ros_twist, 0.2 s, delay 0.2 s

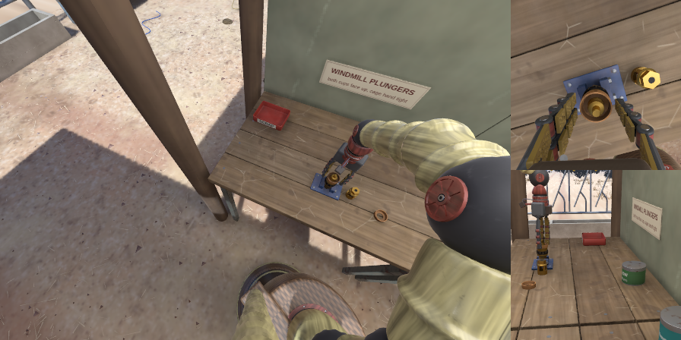R 497 305 987, -1 0 -100, 17 -99 0, 62. Base. Camera 19 245 1715, 30 36 -88, 76 -65 0

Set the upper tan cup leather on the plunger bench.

twist: {linear: {x: 0.000, y: 0.000, z: 0.000}, angular: {x: 0.00, y: 0.00, z: 0.00}}
gripper: {position: 0.044}
cmd_vel: {linear: {x: 0.000, y: 0.000}, angular: {z: 0.00}}
